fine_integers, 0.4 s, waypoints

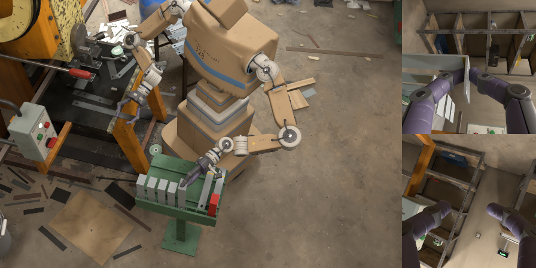R 531 -117 106, 90 13 -42, -28 90 -33, 42, tips 0 -30 146, 0 29 146. L 605 373 229, 99 2 -14, 14 2 99, 0, tips 0 5 145, 0 -7 146. Base. Camera 1111 885 1655, -42 -37 -83, -71 70 5
53131,-11729,10611,-5057,19387,-1500,4230,0,-2987,14600,0,2903,14626,60478,37275,22896,12860,13362,11375,0,0,531,14475,0,-721,14560,0,0,0

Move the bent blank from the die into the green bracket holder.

53129,-11731,10609,-5188,19381,-1406,4264,0,-2988,14605,0,2931,14632,60329,37257,18034,12856,13360,11397,0,0,-2076,12772,0,3131,11643,-16,-27,-3
